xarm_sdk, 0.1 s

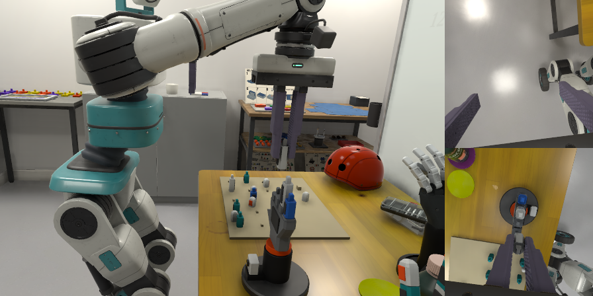R 413 -431 264, -1 1 -100, -100 -4 1, 17. L 220 380 275, 0 0 -100, 0 -100 0, 128. Base. Camera 265 -973 432, 7 95 -29, 100 -5 5
right.set_servo_cartesian([413.0, -431.0, 264.4, 179.7, 0.7, -87.8])
right.set_gripper_position(111)
left.set_servo_cartesian([220.1, 380.3, 274.9, 180.0, 0.0, 0.0])
left.set_gripper_position(850)
base.move(0.0, 0.0, 0.0)

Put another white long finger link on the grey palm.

right.set_servo_cartesian([415.5, -444.8, 250.1, 179.9, 0.1, -87.7])
right.set_gripper_position(0)
left.set_servo_cartesian([219.9, 380.5, 274.6, 180.0, 0.0, 0.0])
base.move(-0.2, 0.0, 0.0)
